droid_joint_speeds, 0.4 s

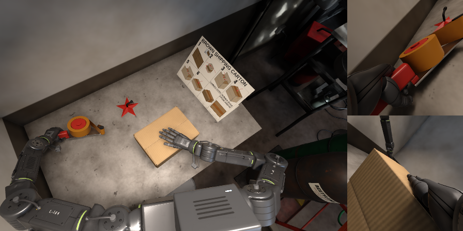R joints 24 49 -67 134 12 -37 33, 352 -9 906, 25 34 -91, 52 74 42, 24, tips 43 88 63, 22 121 81, 4 129 85, -15 122 81, -33 105 70. L joints 52 75 -88 62 137 -26 -52, 477 557 818, -1 -6 -100, -99 12 0, 0, tips 8 -19 105, 16 -27 81, 5 -24 72, -7 -21 68, -15 -23 67. Torso joints 763. Base. Camera 177 88 1821, 33 -13 -94, -14 -99 8

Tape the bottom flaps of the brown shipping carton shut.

[0.00, 0.00, 0.00, 0.00, 0.00, 0.00, 0.00, 0.89, 0.000, 0.000, 0.000, 0.002, 0.000, -0.001, -0.002, -0.001, 0.003, -0.001, -0.001, 0.003, 0.000, 0.000, 0.000, 0.08, 0.06, -0.04, 0.08, -0.10, -0.01, 0.11, 1.00, 0.000, 0.000, 0.000, 0.000, 0.000, 0.000, 0.000, 0.000, 0.000, 0.000, 0.000, 0.000, 0.000, 0.000, 0.000, 0.000, 0.000, 0.000, 0.000]
